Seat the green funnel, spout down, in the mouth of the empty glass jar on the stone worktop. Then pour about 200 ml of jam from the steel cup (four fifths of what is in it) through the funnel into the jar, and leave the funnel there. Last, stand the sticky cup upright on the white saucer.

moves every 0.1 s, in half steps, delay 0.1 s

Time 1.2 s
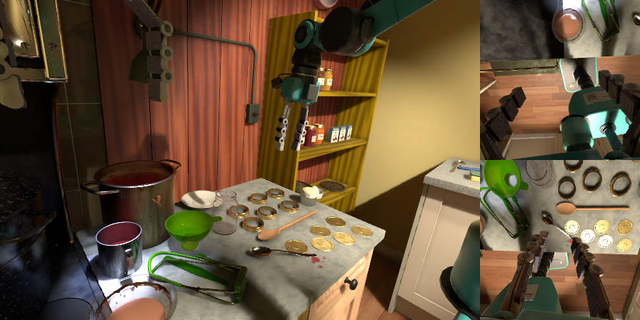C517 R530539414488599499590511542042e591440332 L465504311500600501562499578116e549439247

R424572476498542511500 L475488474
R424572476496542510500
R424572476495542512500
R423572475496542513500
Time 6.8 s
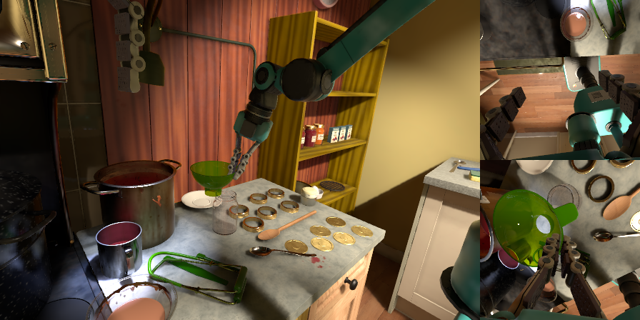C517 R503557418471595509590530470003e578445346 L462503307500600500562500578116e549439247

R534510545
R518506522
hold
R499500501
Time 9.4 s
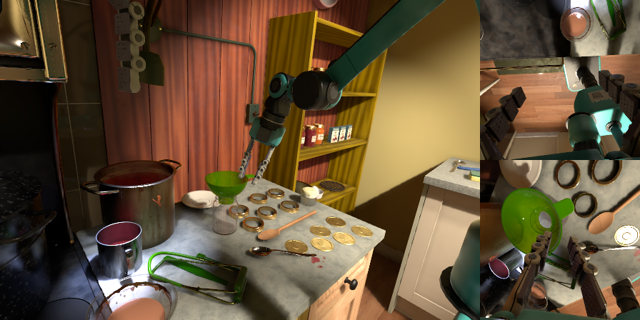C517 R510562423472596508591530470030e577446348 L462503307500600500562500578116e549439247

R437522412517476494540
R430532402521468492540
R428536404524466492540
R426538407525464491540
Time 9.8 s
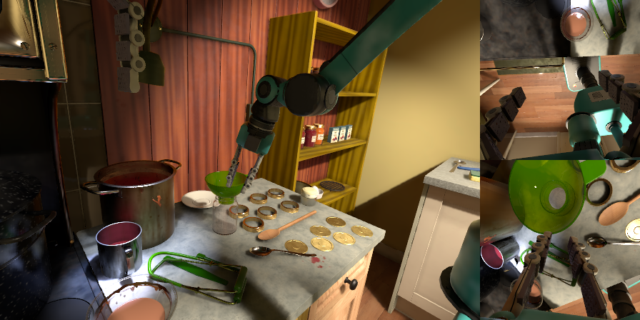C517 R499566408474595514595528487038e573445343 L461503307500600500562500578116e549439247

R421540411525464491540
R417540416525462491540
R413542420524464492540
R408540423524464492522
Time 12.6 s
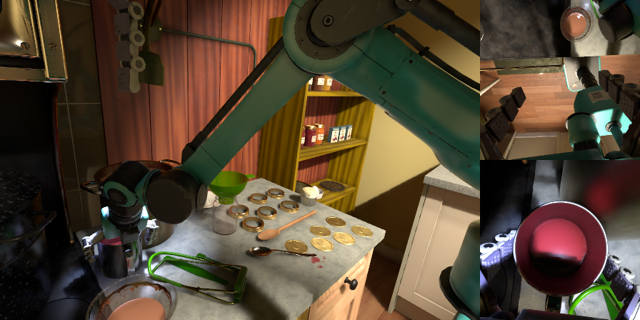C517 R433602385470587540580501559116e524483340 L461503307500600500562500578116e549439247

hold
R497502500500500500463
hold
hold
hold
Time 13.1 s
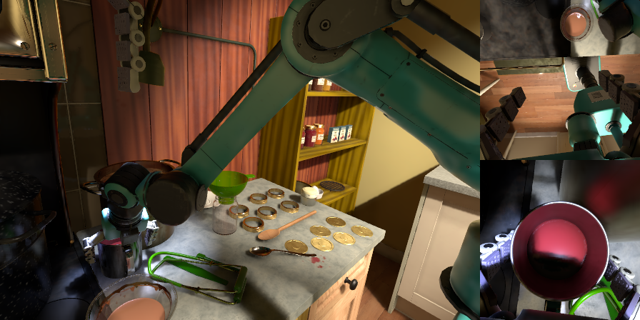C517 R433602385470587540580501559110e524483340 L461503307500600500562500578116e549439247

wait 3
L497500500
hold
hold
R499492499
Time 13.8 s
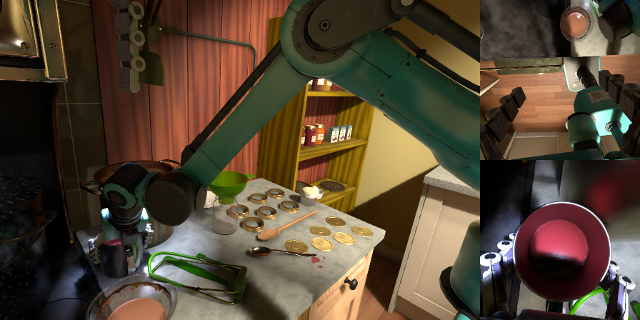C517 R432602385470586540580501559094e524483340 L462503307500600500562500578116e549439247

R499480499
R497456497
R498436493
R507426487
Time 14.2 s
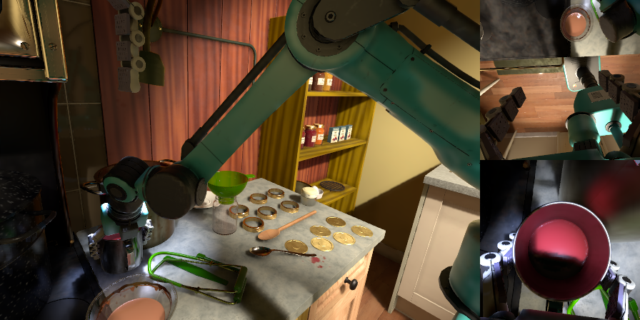C517 R433596385470587540580501559094e527479339 L461503307500600500562500578116e549439247

R519430482
R546442474
R571454467
R593462467
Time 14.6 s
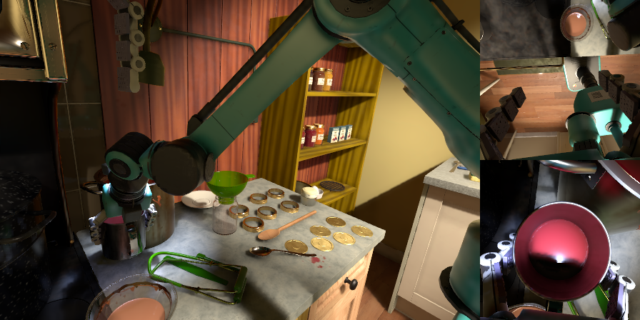C517 R440586381469586540580501559094e534469336 L461503307500600500562500578116e549439247

R605464475
R611464491497502500500
R611464507492504500500
R598466520483510504500
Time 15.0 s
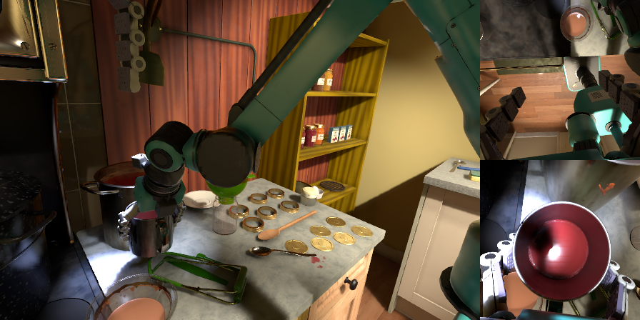C517 R459579378469587539581503559094e547457334 L462503307500600500562500578116e549439247

R585466532475514507500
R570466543471518508500
R560464550468518508500
R552462556468520508500
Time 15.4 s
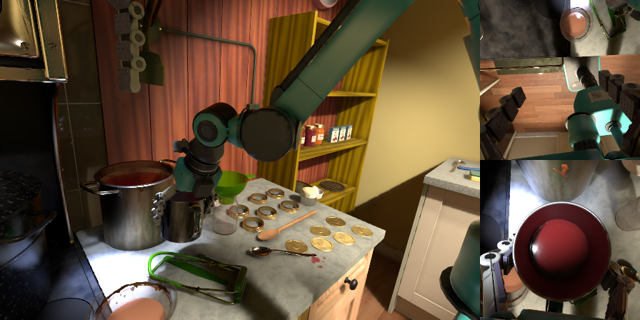C517 R473573385468591526585516550094e559450338 L462503307500600500562500578116e549439247

R545460560469518510500
R537458566469518510500
R530456568469518510500
R520452570469520510500
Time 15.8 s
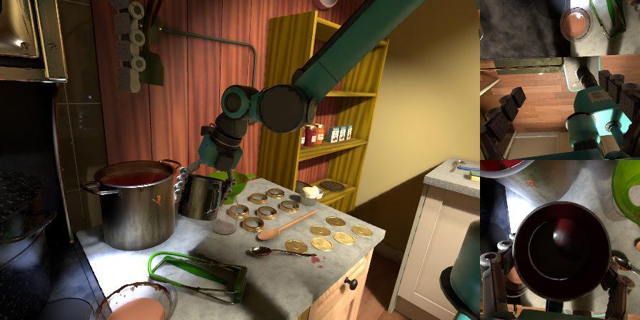C517 R481566396464593512589530535094e568447342 L462503307500600500562500578116e549439247

R513450569469518510500
R504446564472516510500
R498448555476514508500
R493456540486510506500
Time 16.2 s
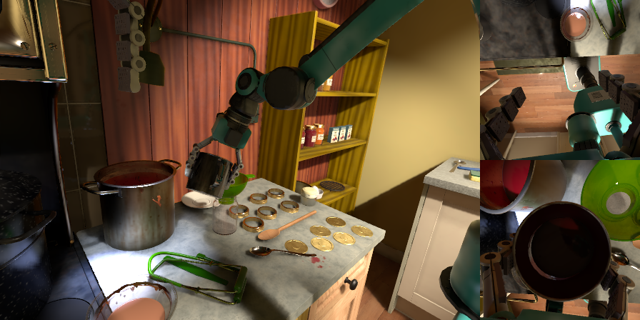C517 R483557407459591499589540520094e571447346 L462503307500600500562500578116e549439247

R491468524
R493482510499502501500
hold
hold
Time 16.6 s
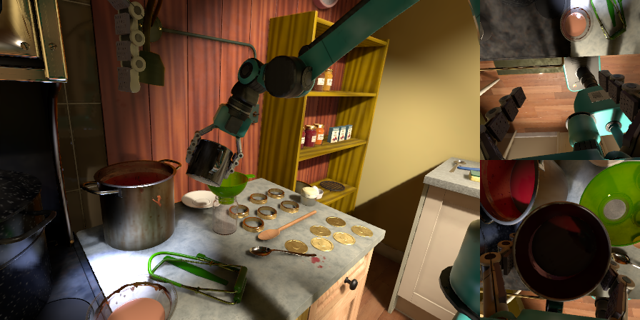C517 R482553411458591498589542516094e572447347 L461503307500600500562500578116e549439247

hold
R497500500494500503500
R497502500487500505500
R499504504479500511500
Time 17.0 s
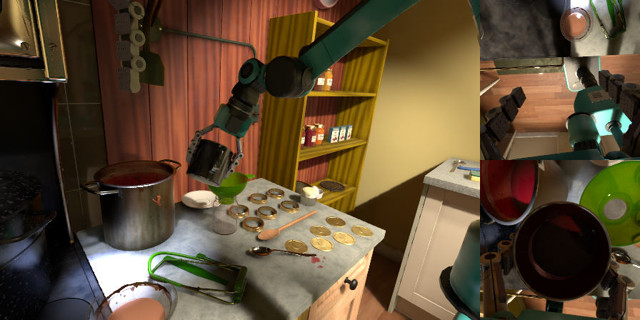C517 R482554411456590495589544515094e572447348 L462503307500600500562500578116e549439247

R500504506474500514500
R500502506469500515500
R500498506469500515500
R500496506474500514500
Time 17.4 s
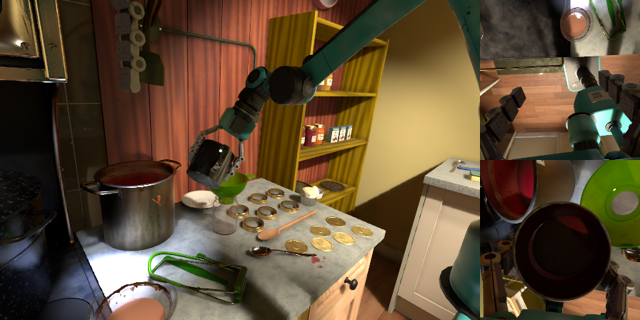C517 R482554412449583480584554507094e571450355 L462503307500600500562500578116e549439247

R500496506476500514500
R500496503479498511500
R500496503481500509500
R499496504482500508500
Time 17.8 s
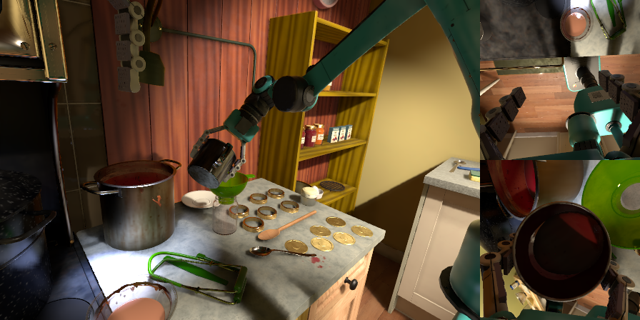C517 R483554412443576469580560499094e570453360 L462503307500600500562500578116e549439247

R499496504481500509500
R500496506482500511500
R500496506482500511500
R502496504483500509500
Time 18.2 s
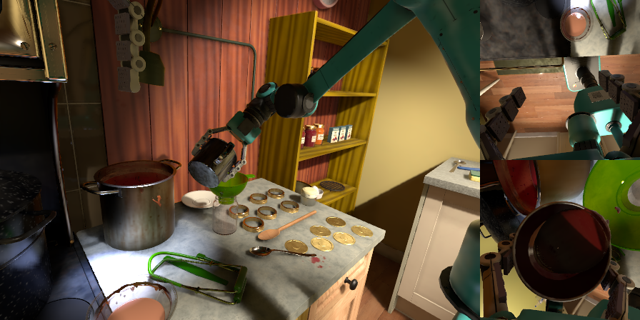C517 R483554413438568461576565492094e569456365 L461503307500600500562500578116e549439247

R500494506483500509500
R502494504483498509500
R500496506483500509500
R500496506482500508500
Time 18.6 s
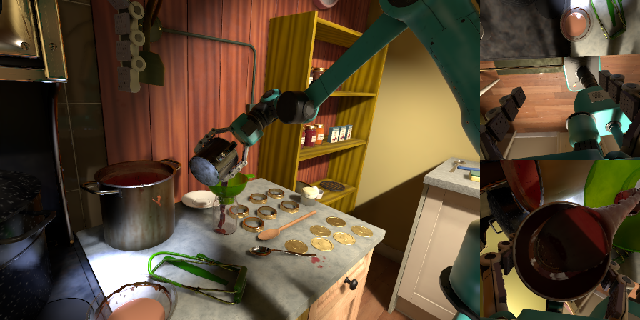C517 R484553414434560454572568486094e569460369 L462503307500600500562500578116e549439247

R500496506482500508500
R500496506482500508500
R500496506483500509500
R499498504485500508500
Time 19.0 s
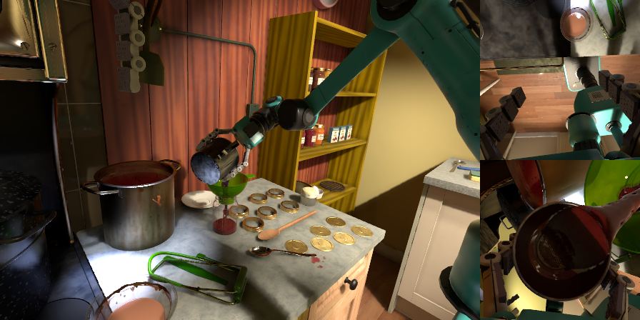C517 R484553415431551448568570478094e568463374 L462503307500600500562500578116e549439247

R499498504485500508500
R500500503488500508500
R500498503489500506500
R499498504490500505500
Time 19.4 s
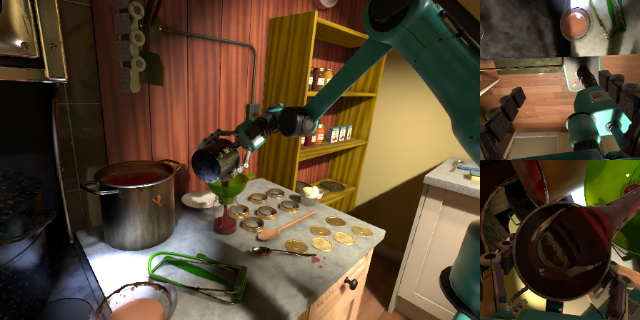C517 R485552416429543445565571472094e568467377 L462503307500600500562500578116e549439247

R497498503490498505500
R497500503490500505500
R499500501493500505500
R499500501494500503500
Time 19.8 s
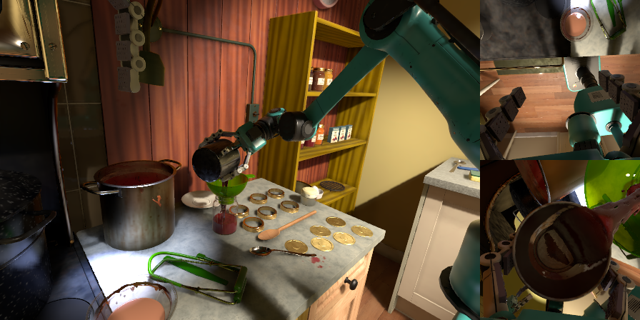C517 R485552417428538442563571468094e568469380 L461503307500600500562500578116e549439247

R499500501494500503500
hold
R499500501496500502500
R497498500496500502500
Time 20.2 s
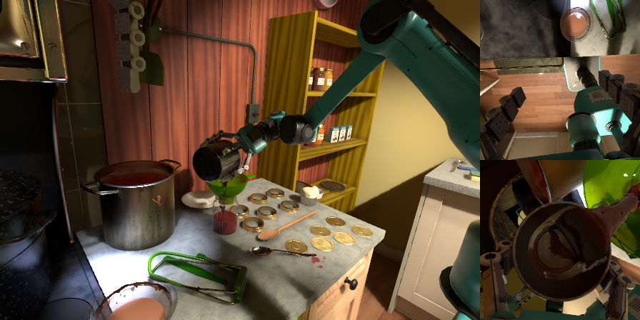C517 R485553417427535441562571466094e568470381 L462503307500600500562500578116e549439247

R497498500496500502500
hold
hold
hold
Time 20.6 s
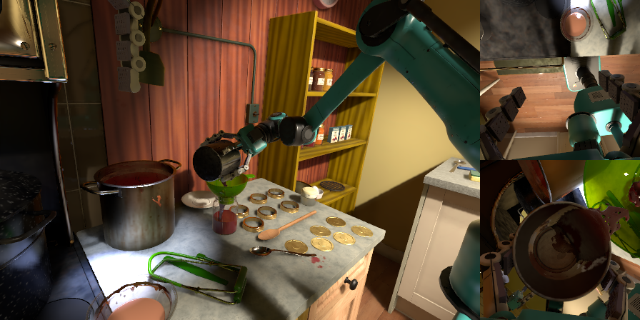C517 R485552417427534440561571465094e567471382 L462503307500600500562500578116e549439247

R496500499504500498500
R496500496510500495500
R493500493519500488500
R491498489528500485500
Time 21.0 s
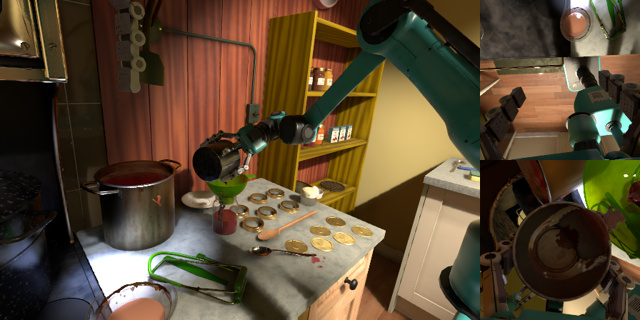C517 R485553417428539442563571469094e568469380 L462503307500600500562500578116e549439247

R491500486535500480500
R491502486539500479500
R492504488542500479500
R491506486542500479500
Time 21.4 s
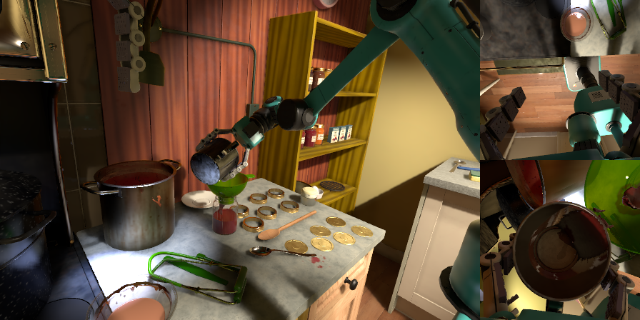C517 R484553414434559453572568485094e569460370 L462503307500600500562500578116e549439247

R491506486542500479500
R491506486540500477500
R491504489539502479500
R493502493537502480500
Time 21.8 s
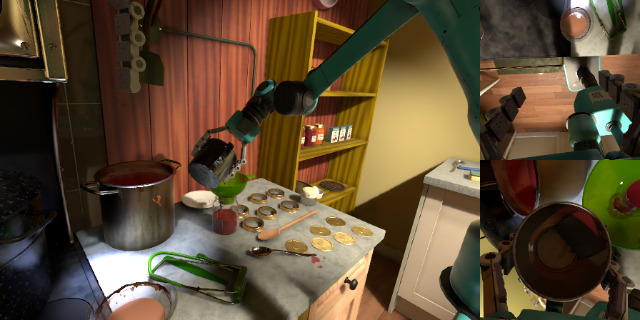C517 R483554412444577470581559501094e570453360 L462503307500600500562500578116e549439247

R494500495533500482500
R493498496526500486500
R486486509518498492500
R477474528511496497500
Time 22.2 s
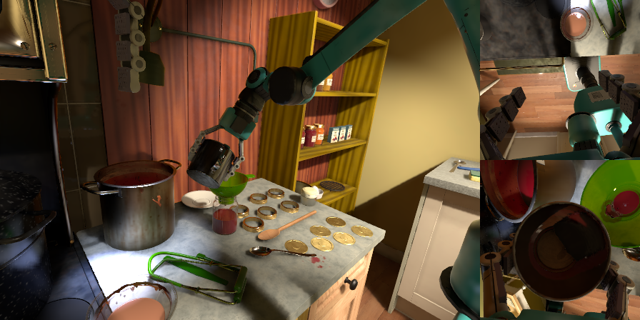C517 R482554412451586484586551510094e571450353 L462503307500600500562500578116e549439247

R474464558515488498500
R476466584521480498500
R483474604528474499500
R492486612531472499500
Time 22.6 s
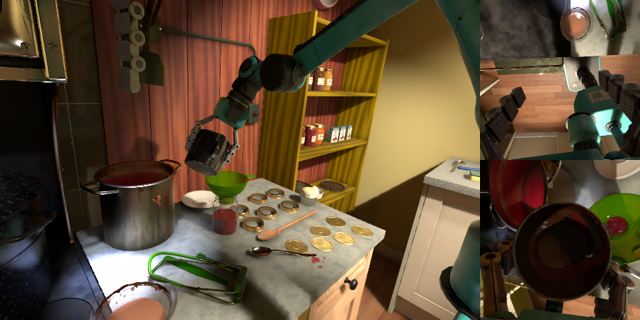C517 R478548425454588489585547525094e568452357 L461503307500600500562500578116e549439247

R496498613534470499500
R499510613535470497500
R495520612534470496500
R490530611534470496500
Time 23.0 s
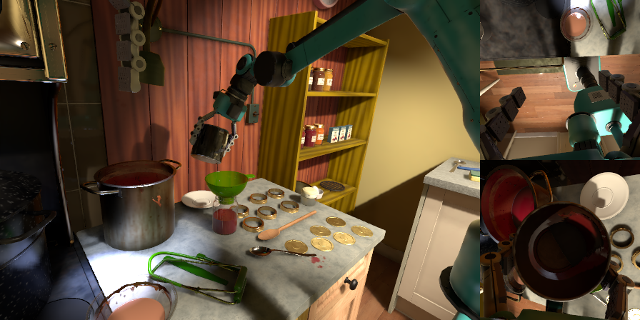C517 R478549445456590499578539549094e565459365 L462502307500600500562500578116e549439247

R484544603534470496500
R480558596535470497500
R476572582535470497500
R473584570535470497500
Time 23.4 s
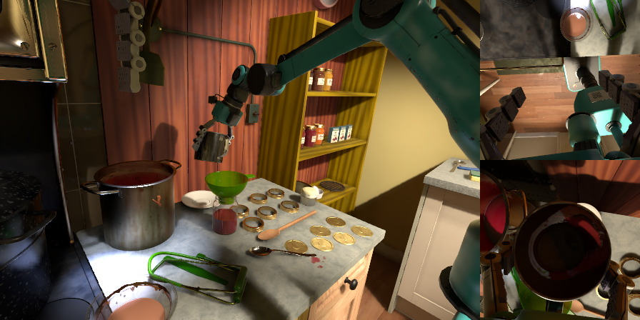C517 R476558462458590509567525569094e560469374 L462503307500600500562500578116e549439247

R470594554534470499500
R470602541534470499500
R473610529532470497500
R477614519528474496500
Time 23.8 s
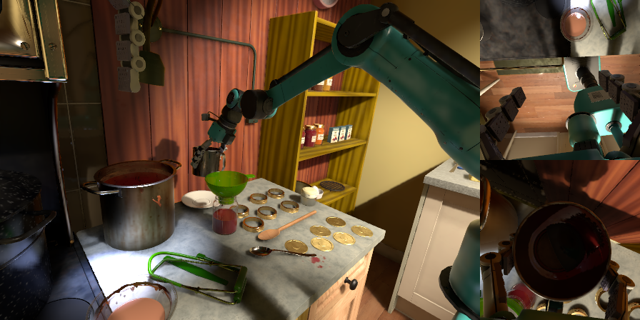C517 R471576471456588519553509584094e555479380 L462503307500600500562500578116e549439247

R481610512520482496500
R486600506
R490578502
R494558500
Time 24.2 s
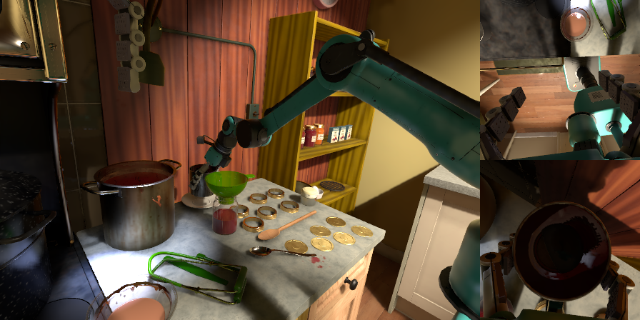C517 R469594473455586523546500589094e550490385 L461503307500600500562500578116e549439247

R496540499500500500500
R497528500500500500522
R497516500
R497508500
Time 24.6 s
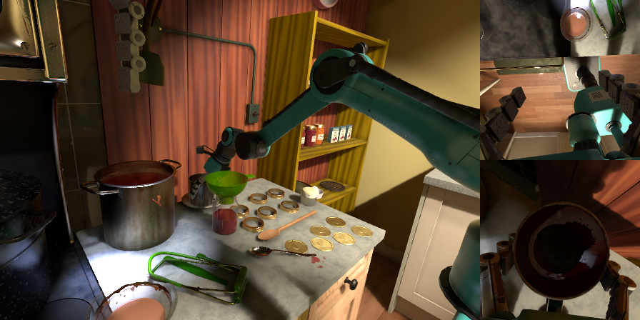C517 R468600473455586523546500589112e549494386 L462503307500600500562500578116e549439247

hold
hold
hold
R504486496
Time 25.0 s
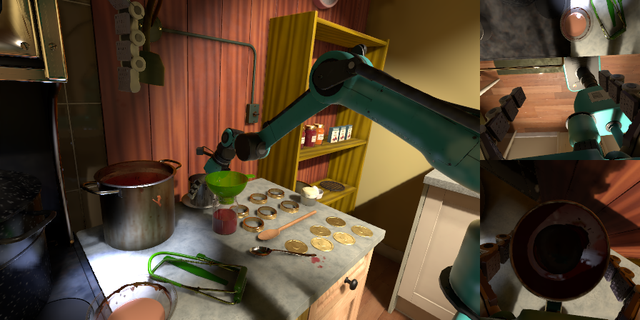C517 R468600473455586523546501589116e549494386 L462503307500600500562500578116e549439247

R514470491
R529440483
R543416480
R556402489
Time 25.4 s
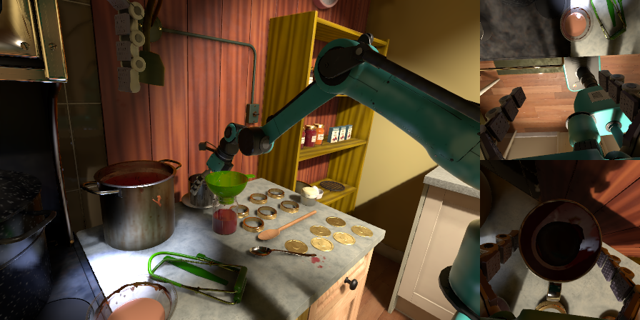C517 R473592471455586523546500589116e553485383 L461503307500600500562500578116e549439247

R564406505
R554428518
R538454521
R519478515
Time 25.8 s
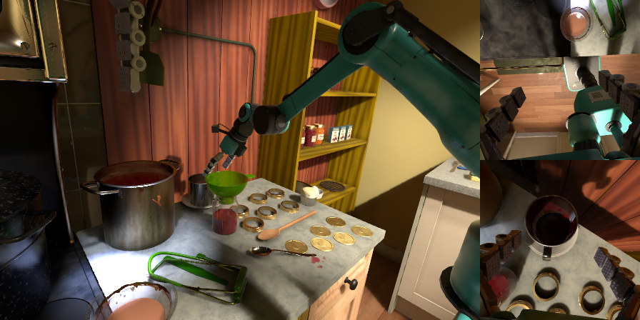C517 R483578472455586523546501589116e560475380 L462502307500600500562500578116e549439247

hold
R499496501
hold
hold
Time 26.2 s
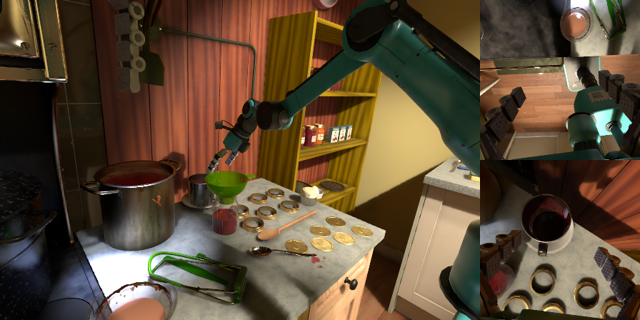C517 R484577473455586523546501589116e561474380 L462503307500600500562500578116e549439247

hold
hold
hold
hold
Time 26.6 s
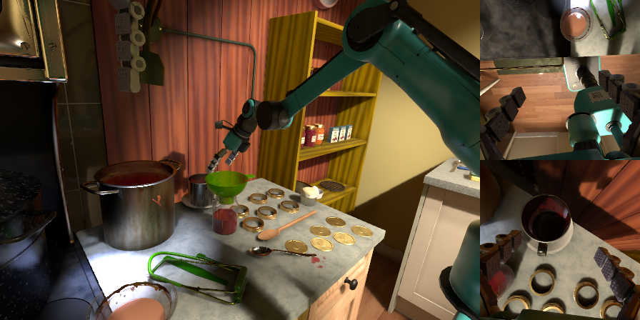C517 R484577473455586523546501589116e561474380 L462503307500600500562500578116e549439247

hold
hold
hold
hold
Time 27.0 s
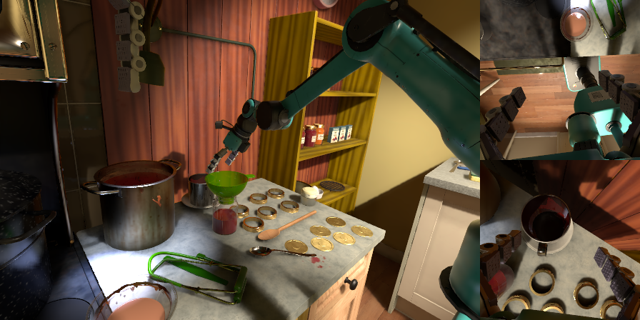C517 R484577473455586523546501589116e561474380 L462503307500600500562500578116e549439247

hold
hold
hold
hold
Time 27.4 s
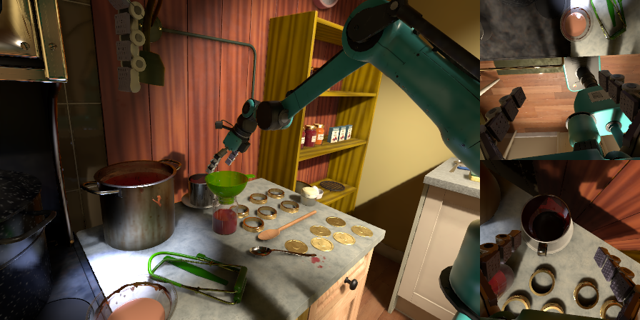C517 R484577473455586523546501589116e561474380 L462503307500600500562500578116e549439247

hold
hold
hold
hold
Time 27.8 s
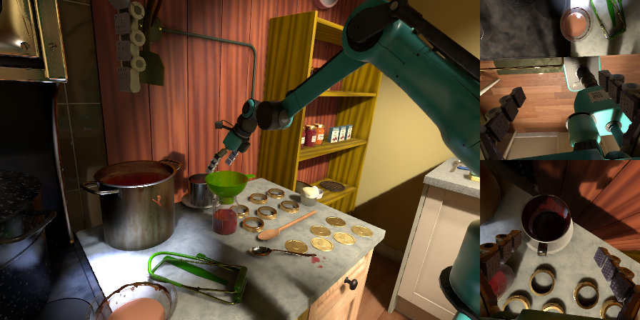C517 R484577473455586523546501589116e561474380 L462503307500600500562500578116e549439247

hold
hold
hold
hold
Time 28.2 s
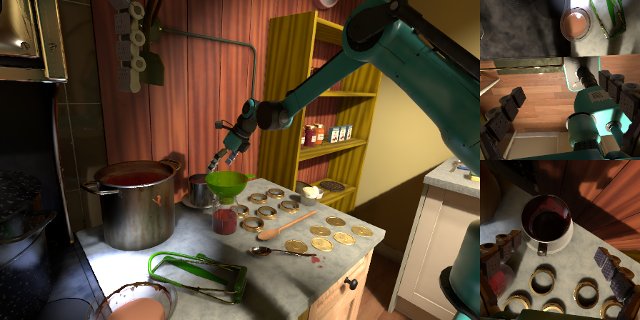C517 R484577473455586523546501589116e561474380 L462503307500600500562500578116e549439247

hold
hold
hold
hold
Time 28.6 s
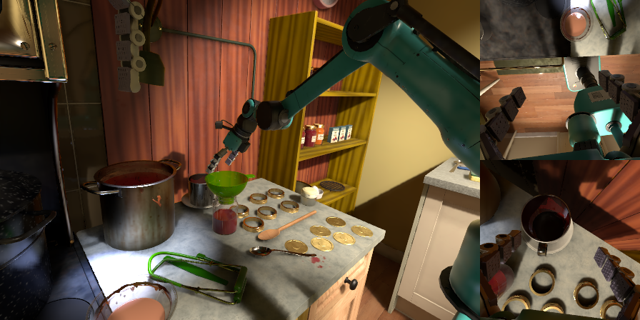C517 R484577473455586523546501589116e561474380 L462503307500600500562500578116e549439247

hold
hold
hold
hold
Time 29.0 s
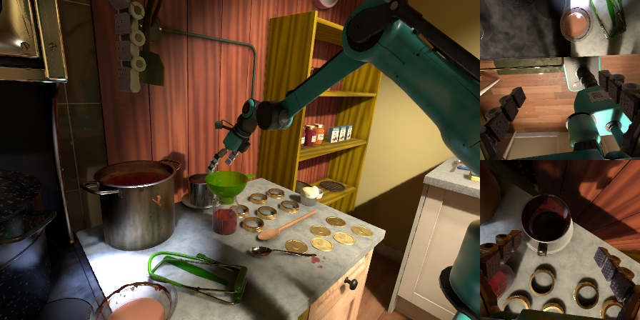C517 R484577473455586523546501589116e561474380 L462503307500600500562500578116e549439247

done
